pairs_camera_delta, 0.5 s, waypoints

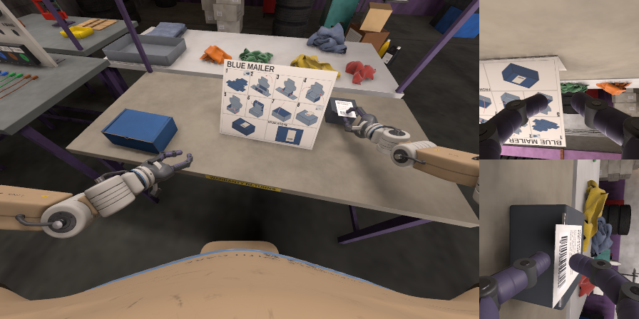R 477 -193 708, -7 -58 81, 7 -81 -58, 16, tips 0 -16 146, 0 17 146. L -190 -16 540, 35 -39 85, -92 -29 25, 20, tips 0 19 146, 0 -18 147. Base. Head 0 55. Camera 551, 0 -57 -82

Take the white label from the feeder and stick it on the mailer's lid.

R: position x=+2 y=-5 z=+5 rotation rx=-0.1 ry=+0.2 rz=+0.1 grip=-16 thumb thumb_x=+0 thumb_y=+10 thumb_z=+0 index index_x=+0 index_y=-7 index_z=+0 | L: position x=+0 y=+0 z=-1 rotation rx=+0.0 ry=+0.1 rz=+0.0 grip=+1 thumb thumb_x=+0 thumb_y=+1 thumb_z=-1 index index_x=+0 index_y=+0 index_z=+0 | base forward=+0 left=+0 turn_left=+0.0
